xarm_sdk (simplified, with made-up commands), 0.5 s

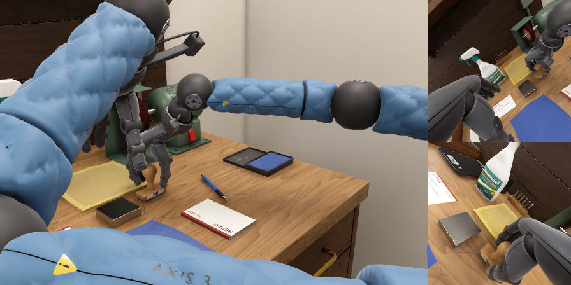R 750 3 42, 0 0 -100, 94 34 0, 40, tips 17 18 124, 26 75 125, 6 75 125, -15 75 121. L 596 179 201, 0 0 -100, -100 0 0, 96, tips 17 13 122, 29 -106 123, 6 -107 125, -18 -107 121. Camera 108 478 424, 65 -68 -36, -73 -69 -2
right.set_servo_cartesian([750.2, 3.1, 41.8, -179.9, 0.1, 109.8])
right.set_gripper_position(354)
right.move_thumb(16.9, 18.3, 123.6)
right.move_index(26.1, 74.8, 124.8)
right.move_middle(5.6, 74.8, 124.7)
right.move_ring(-15.1, 75.4, 121.2)
left.set_servo_cartesian([596.3, 178.6, 201.4, 179.9, 0.0, -89.9])
left.set_gripper_position(850)
left.move_thumb(16.9, 12.6, 122.0)
left.move_index(29.1, -106.0, 123.5)
left.move_middle(5.6, -106.9, 124.6)
left.move_ring(-18.0, -107.0, 121.0)

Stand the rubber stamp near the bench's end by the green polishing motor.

right.set_gripper_position(221)
right.move_thumb(17.0, 25.6, 123.7)
right.move_index(24.7, 65.6, 124.8)
right.move_middle(5.6, 65.6, 124.7)
right.move_ring(-14.8, 65.2, 121.2)
left.set_servo_cartesian([596.4, 178.4, 201.4, 179.9, 0.0, -89.9])
